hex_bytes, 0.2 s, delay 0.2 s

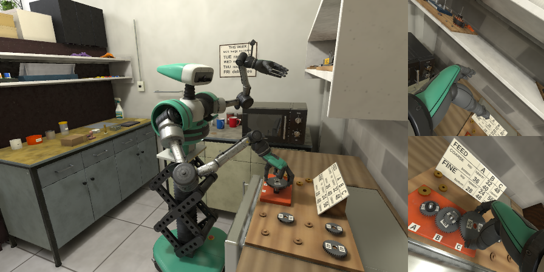R 303 468 871, 0 100 0, 92 0 -40, 78, tips 15 1 125, 24 93 125, 5 95 125, -10 43 56, -22 42 51. L 399 11 1233, 45 41 -79, -86 -4 -51, 96, tips 15 12 123, 21 -106 124, 4 -106 125, -13 -107 122, -28 -104 102. Base. Camera 1409, -1 28 96, 100 3 0

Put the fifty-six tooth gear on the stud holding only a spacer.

7FF80488E800800800575800800800800800800800800800800800800800800800800800800800800800000800800800800800800800800800800800800800800800800800800
